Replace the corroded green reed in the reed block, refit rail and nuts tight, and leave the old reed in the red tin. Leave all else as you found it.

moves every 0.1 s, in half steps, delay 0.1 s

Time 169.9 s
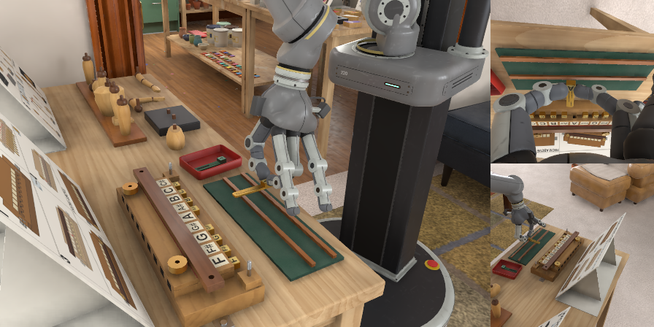C528 R508605424481597483549494413007t500482658i530623658m500512660r470617664e501499527

R476508468
R492508486
R499508498
R503506501
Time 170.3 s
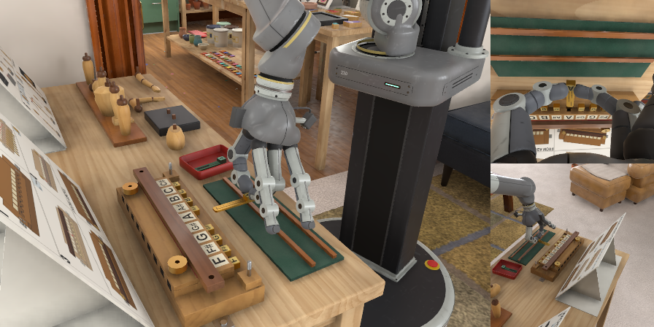C528 R502607415482597484549495413007t500482658i530623658m500512660r470617664e499502520

hold
hold
hold
R498506497505502501500
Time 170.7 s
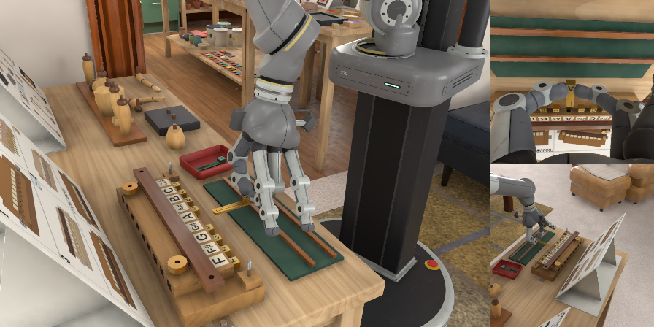C528 R502608415481597483549494413007t500482658i530623658m500512660r470617664e499502520

R493514492513504502500
R489514490510504501500
R488508491504502500500
R485504495
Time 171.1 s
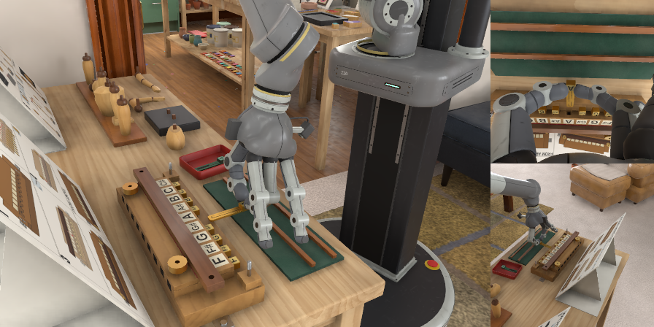C528 R500610413481598490547500412007t500482658i530623658m500512660r470617664e500503514

R484504493
R486502492499500503500
R486500492
R486500492
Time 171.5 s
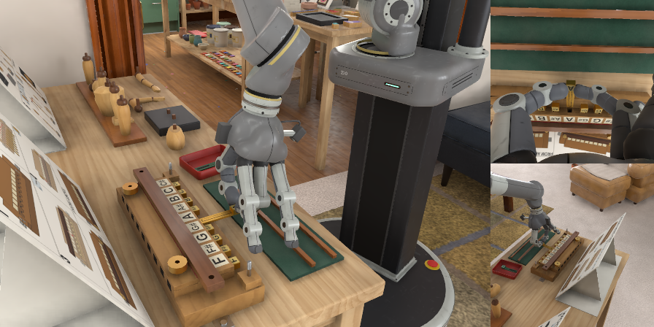C528 R496610412480598491547501412007t500482658i530623658m500512660r470617664e500503512

R489500493
R493500497
hold
hold
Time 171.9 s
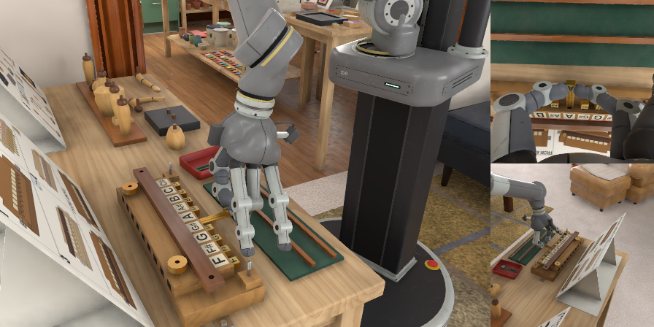C528 R493611410480598491547501412007t500482658i530623658m500512660r470617664e500504511

R493500497496500505500
R483500491491500508500e490528487
R478500490489498509500
R478500490488498512500
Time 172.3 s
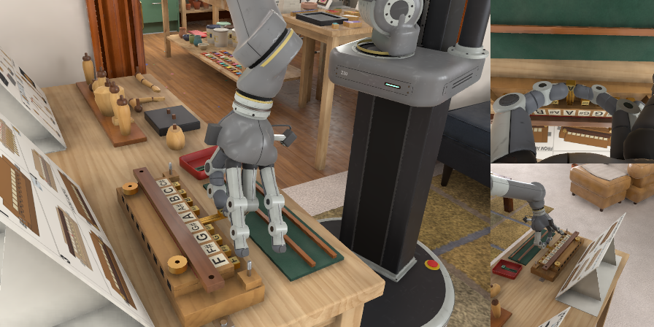C528 R490611409476596486547499412007t500482658i530623658m500512660r470617664e499505512

R482500490490500511500
R485500490492500510500
R487500494493498509500
R488500496494498506500
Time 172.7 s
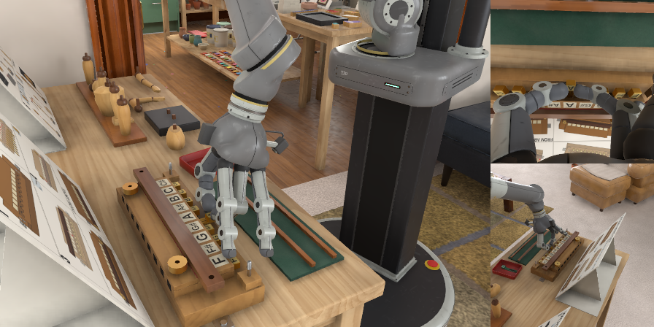C528 R486611406470593480548497412007t500482658i530623658m500512660r470617664e499505513

R490500495494500506500
R490500495495500508500
R488500496495498508500r500503497
R488502496496498505500t500507496
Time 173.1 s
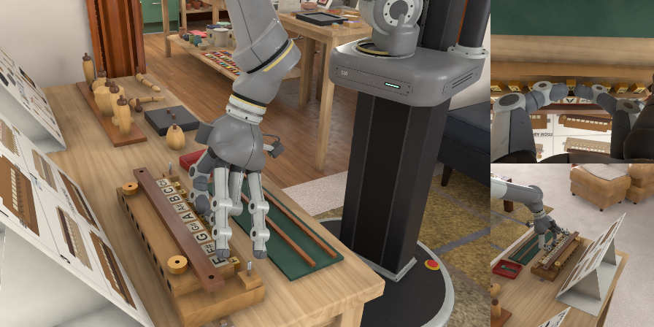C528 R483610405465591477548496413007t500482658i530623658m500512660r470617664e499505514

R491502496498500504500
Rr500503497
R497502499r500503498
hold
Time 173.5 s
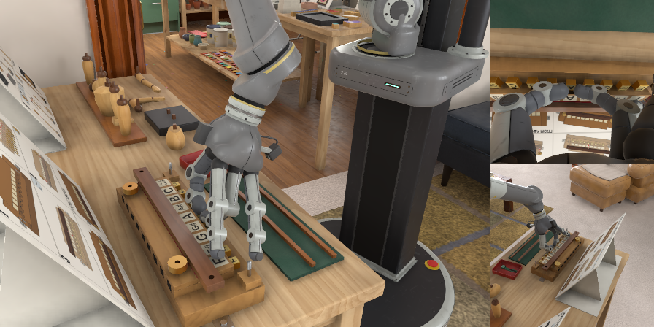C528 R482610404463590476549496413007t500482658i530623658m500513661r470614666e499504513

Rt500505498m500489494r500503498
Rt500502499m500496498r500499500
R498500501t500499500m500501500r500498501
R498498501t500498500m500502500r500498501
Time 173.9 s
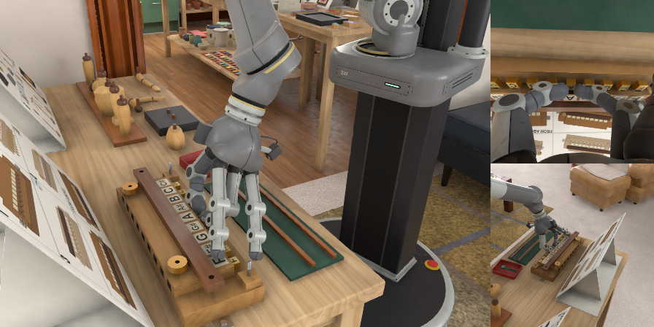C528 R482610404463590476549496413007t500482658i530623658m500513661r470614665e499504513

R500494500t500496500m500504500r500497503e491526485
R500482500
R501472502t500496500
R508460505t500498501m500502500r500504497
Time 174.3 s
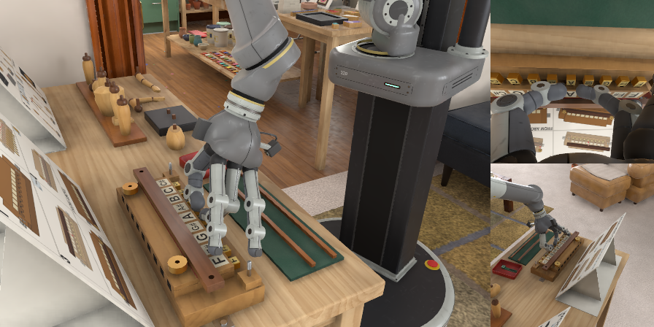C528 R481608404463590475549496413013t500479657i530623658m500516661r470612667e499504514

R516456507t500501500i500501499r500509493
R513472506t500502500r500510492
Ri500502499r500508493
Rm500500499r500505495
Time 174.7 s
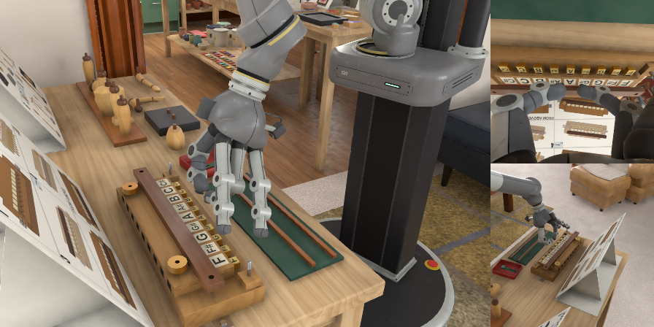C528 R483600405463590475549496413015t500479658i530624657m500518661r470620661e502499516

R501500502
Rr500502498
hold
R501498502501490497500t500492500m500509500r500501499
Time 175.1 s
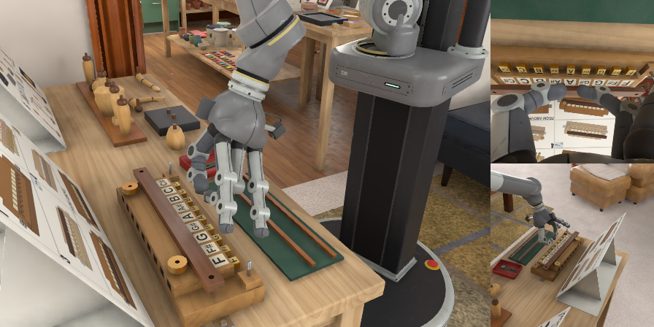C528 R483601405464590475549496413014t500480658i530625657m500517660r470624657e502499516

R498496501503472493500t500490500m500511500e482536501
R497494502508458490500e484530500
R495492503511452491500e496508486
R495490499511448491500e502502476
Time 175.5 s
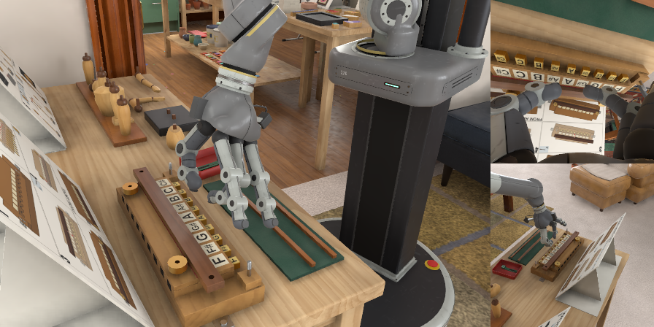C528 R482600405475593472568497427033t500471658i530625657m500527660r470624657e500500520

R496490498513448490500
R495490499514446492500
R496492500516444495500
R497492499516442495500
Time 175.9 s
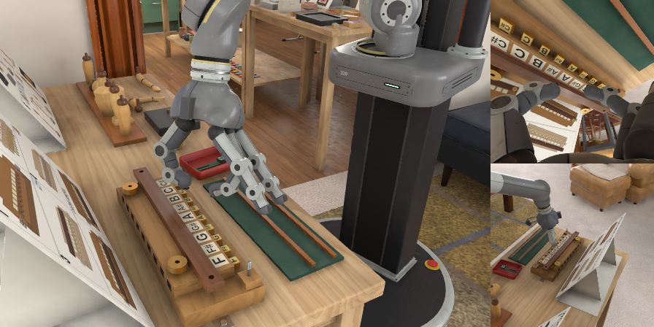C528 R481598405492597475592498460035t500470657i530625657m500528660r470624657e501499520

R498492497517440497500e487542436
R496492498519436500500e494536424
R496490498521434504500e504528414
R488494491520434507500e509530406
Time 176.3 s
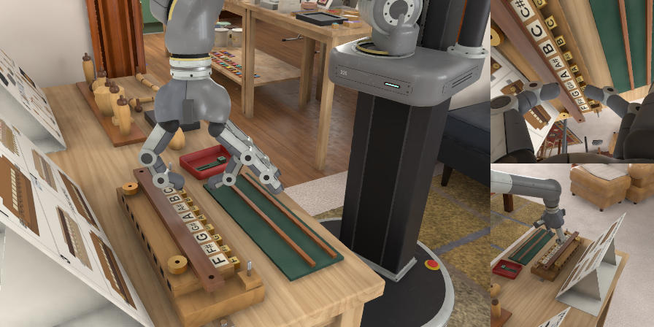C528 R480596404502599487600498507035t500469657i530625657m500528660r470624657e500502513

R472500484520434509500
R463508480514452508500
R463512480505480504500
R472514489501496502500
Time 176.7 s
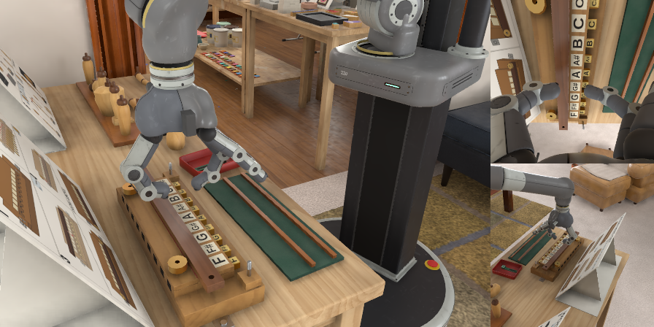C528 R473596400501600500589499546035t500469657i530625657m500528660r470624657e503504499

R489510497
R503508501
hold
R502500503498500501500
